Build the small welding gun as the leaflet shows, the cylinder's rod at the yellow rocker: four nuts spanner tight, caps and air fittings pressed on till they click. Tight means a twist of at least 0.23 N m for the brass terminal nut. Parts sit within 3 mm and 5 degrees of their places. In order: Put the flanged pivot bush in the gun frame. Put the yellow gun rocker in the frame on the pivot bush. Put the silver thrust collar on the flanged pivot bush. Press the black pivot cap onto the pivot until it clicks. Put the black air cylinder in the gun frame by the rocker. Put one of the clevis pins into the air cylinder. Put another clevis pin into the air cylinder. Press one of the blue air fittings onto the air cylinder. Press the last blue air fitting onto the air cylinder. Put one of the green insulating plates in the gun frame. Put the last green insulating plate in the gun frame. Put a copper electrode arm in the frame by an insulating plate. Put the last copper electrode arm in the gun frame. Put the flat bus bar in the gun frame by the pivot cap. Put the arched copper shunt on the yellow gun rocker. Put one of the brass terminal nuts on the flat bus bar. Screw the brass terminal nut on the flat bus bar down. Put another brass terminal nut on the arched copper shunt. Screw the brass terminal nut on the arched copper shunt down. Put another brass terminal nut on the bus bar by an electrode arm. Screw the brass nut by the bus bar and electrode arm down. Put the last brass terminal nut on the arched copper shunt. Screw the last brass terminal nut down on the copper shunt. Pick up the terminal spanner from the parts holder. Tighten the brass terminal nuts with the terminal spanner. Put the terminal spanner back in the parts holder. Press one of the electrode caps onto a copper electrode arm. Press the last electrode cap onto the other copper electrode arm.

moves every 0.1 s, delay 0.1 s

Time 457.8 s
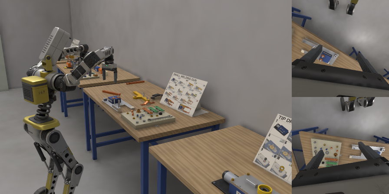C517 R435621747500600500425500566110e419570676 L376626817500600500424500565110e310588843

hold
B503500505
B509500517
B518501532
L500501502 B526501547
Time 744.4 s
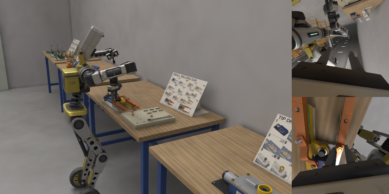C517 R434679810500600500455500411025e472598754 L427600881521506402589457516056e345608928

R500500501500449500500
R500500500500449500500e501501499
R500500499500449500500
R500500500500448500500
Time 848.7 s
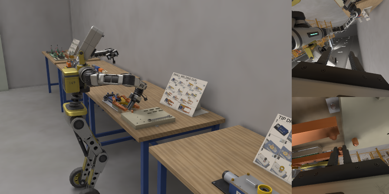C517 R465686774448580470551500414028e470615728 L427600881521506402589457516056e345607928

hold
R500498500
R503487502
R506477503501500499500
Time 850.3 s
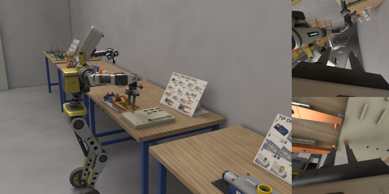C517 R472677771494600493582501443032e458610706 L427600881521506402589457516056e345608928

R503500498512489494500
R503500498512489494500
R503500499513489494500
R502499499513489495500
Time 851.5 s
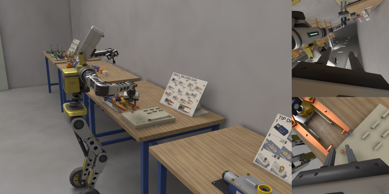C517 R474676769502585553600503493032e429620684 L427600881521506402589457516056e345608928

R499501498515488500500
R499501498515488500500
R500500498514489500500
R500500497514489500500
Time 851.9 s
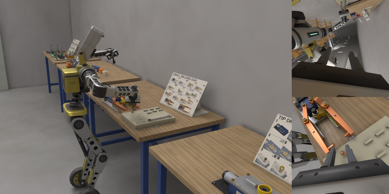C517 R474676768491571570599503510032e427621683 L427600881521506402589457516056e345608928

R500504497512490499500
R499507498510492499500
R499505499506496500500
R500502500
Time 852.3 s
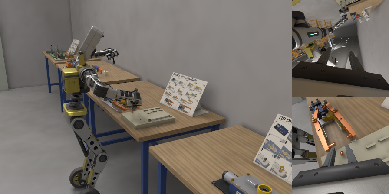C517 R474678767483560578598500522032e429621684 L427600881521506402589457516056e345608928

R499501500500499500500
hold
R500500500
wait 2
R500508500
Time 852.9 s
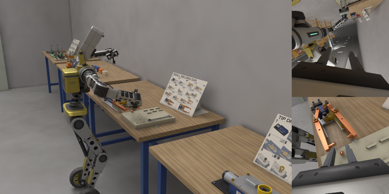C517 R474679767482560578597500523032e429621684 L427600881521506402589457516056e345608928

R500516500
R500519500
R500518500500501500500
R500511500
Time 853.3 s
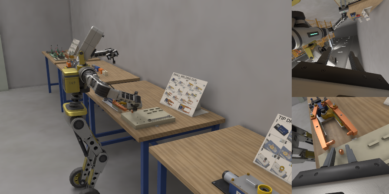C517 R474685767482560578597500522032e432621686 L427600881521506402589457516056e345608928

hold
hold
R500500499500500500468
hold
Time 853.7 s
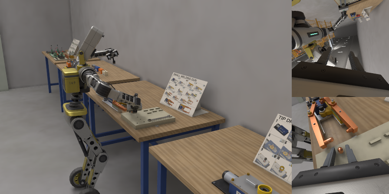C517 R474687767483560578598500522031e433621686 L427600881521506402589457516056e345608928

hold
hold
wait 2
R499491501498498498500
R499483501495495495500
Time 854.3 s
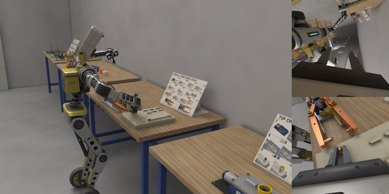C517 R474687767482560578598500522015e432621685 L427600881521506402589457516056e345608928

R499486502492492493500
R499494502491491491500
R499497503490490490500
R499497503490489490500
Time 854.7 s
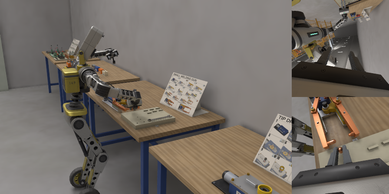C517 R473682768482571568594492534015e432620686 L427600881521506402589457516056e345608928

R499498502490489489500
R499498502490490489500
R500497502490490489500
R501497502491490489500
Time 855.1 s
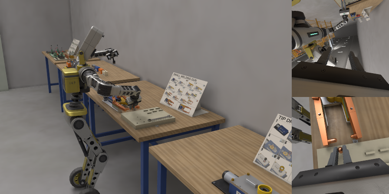C517 R473681769485584553585483551015e435619687 L427600881521506402589457516056e345608928

R500497502493489488500
R500497503495489487500
R500498503496489487500
R500498503497489487500
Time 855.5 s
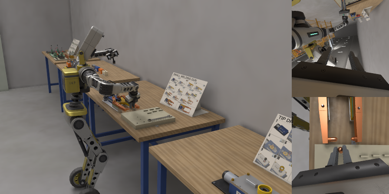C517 R473679770494590542571474566015e437618688 L427600881521506402589457516056e345608928

R501498504498488487500
R501498504498488487500
R501498504497489487500
R501498503497489487500
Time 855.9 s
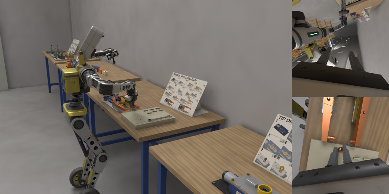C517 R474679772505592538551465578015e436618688 L427600881521506402589457516056e345608928

R501498504498488487500
R500498504499488487500
R500499504500488487500
R500499505501488487500
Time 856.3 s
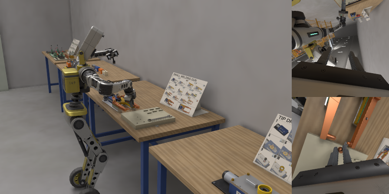C517 R474678773517591538528458587015e435619687 L427600881521506402589457516056e345608928

R500499505503488488500
R500499505504487488500
R500499505504487488500
R500499505504487489500
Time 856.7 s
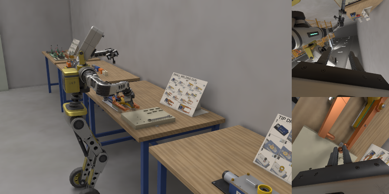C517 R474677776526585546502452588015e430620685 L427600881521506402589457516056e345608928

R500498505504488489500
R500498505504488488500
R499499506504487488500
R499499506503487489500e491504498
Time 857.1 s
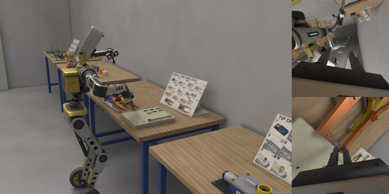C517 R474677778530577557476448582015e426620683 L427600881521506402589457516056e345608928

R500502504503489490500
R500504504503492492500
R499504502502495495500
hold
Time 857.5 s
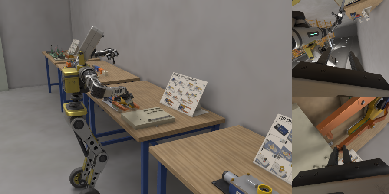C517 R474678780531570564457450575015e424621682 L427600881521506402589457516056e345608928

R500501500
hold
hold
hold
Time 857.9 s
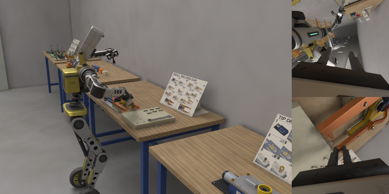C517 R474678780531569565456450575015e424621682 L427600881521506402589457516056e345608928

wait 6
R501509500500499500500
R503517500
R504518501
R505513502
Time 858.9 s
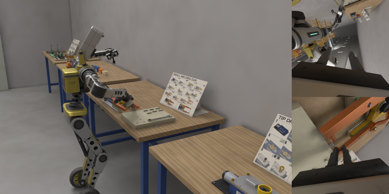C517 R474683780531569565456450574015e428621684 L427600881521506402589457516056e345608928

R506507503
R506502504
R507500504
R507499503
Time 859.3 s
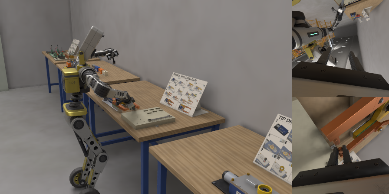C517 R477686782531569565456450574015e432621686 L427600881521506402589457516056e345608928

R505499502
hold
R502499500
hold
